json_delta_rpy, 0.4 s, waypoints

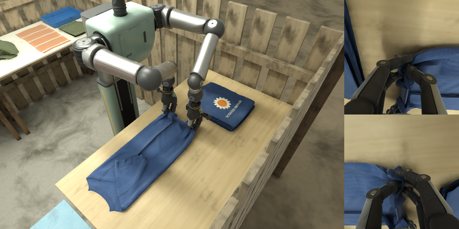R 306 36 43, -1 1 -100, -1 100 1, 3, tips 0 -7 142, 23 -5 142, 0 13 147, -23 -1 146. L 490 35 43, 1 2 -100, 0 -100 -2, 3, tips 0 7 143, 23 13 139, 0 -14 147, -23 -2 145. Base. Camera 977 -710 1056, -45 52 -72, 77 64 -2

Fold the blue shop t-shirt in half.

{"right": {"position": {"x": -0.7, "y": -27.6, "z": 30.2}, "rotation": {"roll": -0.1, "pitch": 0.1, "yaw": -0.1}, "grip": 0.00, "thumb": {"thumb_x": 0.0, "thumb_y": 23.0, "thumb_z": -14.6}, "index": {"index_x": 0.0, "index_y": -5.7, "index_z": -3.0}, "middle": {"middle_x": 0.0, "middle_y": -17.4, "middle_z": -7.2}, "ring": {"ring_x": 0.0, "ring_y": -13.9, "ring_z": -7.9}}, "left": {"position": {"x": -0.1, "y": -28.0, "z": 30.9}, "rotation": {"roll": -0.1, "pitch": 0.0, "yaw": 0.2}, "grip": 0.00, "thumb": {"thumb_x": 0.0, "thumb_y": -24.4, "thumb_z": -16.2}, "index": {"index_x": 0.0, "index_y": 0.8, "index_z": -0.4}, "middle": {"middle_x": 0.0, "middle_y": 18.5, "middle_z": -7.5}, "ring": {"ring_x": 0.0, "ring_y": 13.7, "ring_z": -7.3}}, "base": {"forward": 0.2, "left": -0.6, "turn_left": 0.0}}
